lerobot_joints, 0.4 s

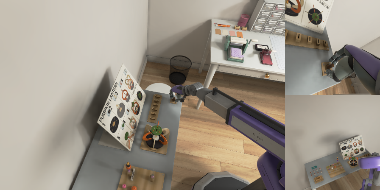R joints 62 74 126 8 -34 -12, 410 -602 35, 3 -4 -100, 58 -81 5, 24, tips 15 28 122, 24 67 123, 6 67 123, -9 32 79, -18 32 71. Torso joints 700. Base. Camera 683 185 1070, -5 -62 -78, -100 7 1
{"j1.pos": 61.5, "j2.pos": 73.6, "j3.pos": 125.5, "j4.pos": 8.2, "j5.pos": -34.0, "j6.pos": -12.4, "grip.pos": 26, "thumb_x.pos": 15.0, "thumb_y.pos": 28.0, "thumb_z.pos": 122.2, "index_x.pos": 23.7, "index_y.pos": 67.2, "index_z.pos": 122.9, "middle_x.pos": 6.4, "middle_y.pos": 67.2, "middle_z.pos": 123.0, "ring_x.pos": -8.7, "ring_y.pos": 31.8, "ring_z.pos": 78.6, "little_x.pos": -18.3, "little_y.pos": 32.0, "little_z.pos": 70.5, "t1.pos": 700.4, "forward.pos": 0.0, "left.pos": 0.0, "turn_left.pos": 0.0}

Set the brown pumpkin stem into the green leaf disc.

{"j1.pos": 61.5, "j2.pos": 73.5, "j3.pos": 124.9, "j4.pos": 8.2, "j5.pos": -33.9, "j6.pos": -12.4, "grip.pos": 13, "thumb_x.pos": 15.1, "thumb_y.pos": 34.9, "thumb_z.pos": 122.2, "index_x.pos": 23.7, "index_y.pos": 61.2, "index_z.pos": 122.9, "middle_x.pos": 6.4, "middle_y.pos": 62.2, "middle_z.pos": 123.0, "ring_x.pos": -8.8, "ring_y.pos": 31.1, "ring_z.pos": 77.3, "little_x.pos": -17.4, "little_y.pos": 32.3, "little_z.pos": 71.0, "t1.pos": 700.4, "forward.pos": 0.1, "left.pos": 0.2, "turn_left.pos": 0.0}
